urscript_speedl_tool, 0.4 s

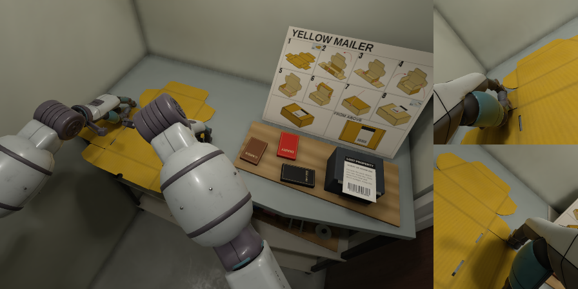R -82 572 373, 2 98 -19, 41 17 89, 119, tips 21 -14 152, 30 129 154, 6 130 155. L -354 611 553, 4 97 25, -20 26 -94, 0, tips 44 -96 117, 39 -135 150, 7 -50 80. Base. Camera 1463, -1 81 59, 100 1 0

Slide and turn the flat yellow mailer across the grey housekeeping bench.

speedl(in_tool([-0.001, -0.014, 0.002, 0.01, 0.01, 0.04]), a=5) # right
rq_move(0) # right
set_thumb([0.000, 0.000, 0.000]) # right
set_index([0.000, 0.000, 0.000]) # right
set_middle([0.000, 0.000, 0.000]) # right
speedl(in_tool([0.001, 0.004, -0.001, 0.00, 0.00, 0.01]), a=5) # left
rq_move(255) # left
set_thumb([0.000, 0.000, 0.000]) # left
set_index([0.000, -0.002, -0.001]) # left
set_middle([0.000, 0.000, 0.000]) # left
set_base([0.000, 0.000, 0.000])
